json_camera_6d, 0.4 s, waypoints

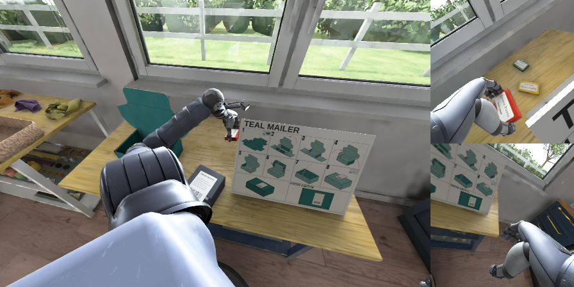R 422 323 295, -10 63 77, 57 -61 56, 68, tips 15 5 124, 21 88 125, 4 89 125, -13 89 121, -27 90 109. L 80 -45 691, 16 81 56, -40 58 -71, 70, tips 15 -4 124, 21 -88 125, 4 -89 125, -12 -89 122, -27 -82 111. Base. Head 58 45. Camera 1340, 0 -71 -71
{"right": {"position": [0.422, 0.323, 0.295], "rotation": [-0.819, -0.493, 0.295, 0.566, -0.605, 0.560], "gripper": 0.068, "thumb": [0.015, 0.005, 0.124], "index": [0.021, 0.088, 0.125], "middle": [0.004, 0.089, 0.125], "ring": [-0.013, 0.089, 0.121], "little": [-0.027, 0.090, 0.109]}, "left": {"position": [0.080, -0.045, 0.691], "rotation": [0.902, 0.108, -0.418, -0.400, 0.576, -0.713], "gripper": 0.070, "thumb": [0.015, -0.004, 0.124], "index": [0.021, -0.088, 0.125], "middle": [0.004, -0.089, 0.125], "ring": [-0.012, -0.089, 0.122], "little": [-0.027, -0.082, 0.111]}, "base": [0.000, 0.000, 0.000], "head": [1.012, 0.784]}

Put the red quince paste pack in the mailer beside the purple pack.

{"right": {"position": [0.422, 0.324, 0.295], "rotation": [-0.819, -0.493, 0.295, 0.566, -0.605, 0.560], "gripper": 0.068, "thumb": [0.015, 0.006, 0.124], "index": [0.021, 0.088, 0.125], "middle": [0.004, 0.088, 0.125], "ring": [-0.013, 0.089, 0.121], "little": [-0.027, 0.091, 0.108]}, "left": {"position": [-0.051, 0.012, 0.630], "rotation": [0.889, -0.070, -0.453, -0.349, 0.538, -0.767], "gripper": 0.055, "thumb": [0.015, -0.011, 0.124], "index": [0.021, -0.084, 0.125], "middle": [0.004, -0.087, 0.125], "ring": [-0.012, -0.088, 0.122], "little": [-0.028, -0.086, 0.109]}, "base": [0.000, 0.000, 0.000], "head": [1.011, 0.785]}
